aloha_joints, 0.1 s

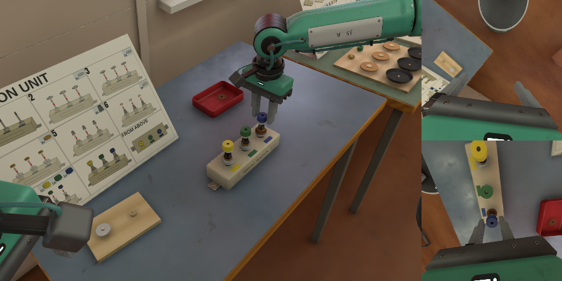R joints 37 111 -45 112 -77 78 -56, 370 -612 110, 0 -1 -100, 88 -47 1, 34. L joints 115 12 -88 85 -66 99 -104, 537 -40 306, 0 0 -100, 0 100 0, 110. Torso joints 572. Base. Camera 326 34 636, 20 -70 -69, -97 -24 -3
[2.015, 0.204, -1.538, 1.489, -1.144, 1.722, -1.816, 1.00, 0.645, 1.933, -0.793, 1.948, -1.353, 1.360, -0.970, 0.31, 0.572, 0.000, 0.000, 0.000]

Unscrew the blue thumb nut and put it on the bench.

[2.015, 0.204, -1.538, 1.489, -1.144, 1.722, -1.817, 1.00, 0.623, 1.935, -0.777, 1.946, -1.346, 1.357, -0.489, 0.31, 0.572, 0.000, 0.000, 0.000]
